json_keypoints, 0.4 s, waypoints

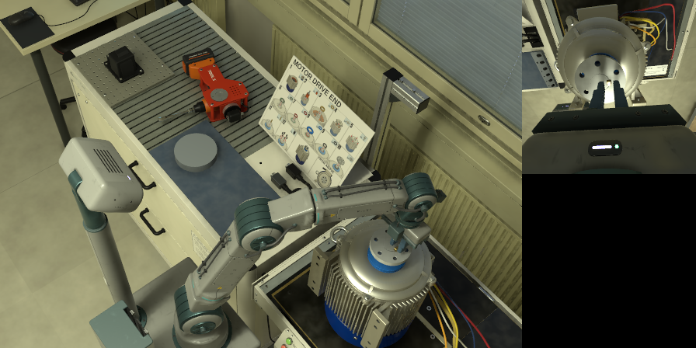R 503 -237 433, 0 0 -100, -3 -100 0, 16. Base. Camera -273 -620 1798, 38 45 -81, 78 -63 2
{"arm": {"points": [503.8, -236.9, 553.0, 503.8, -219.4, 432.9, 502.9, -255.1, 433.1]}, "base": [0.0, 0.0, 0.000]}

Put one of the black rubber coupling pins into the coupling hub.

{"arm": {"points": [528.4, -174.8, 578.3, 528.4, -157.4, 458.3, 527.5, -193.0, 458.4]}, "base": [-0.1, 0.0, 0.000]}
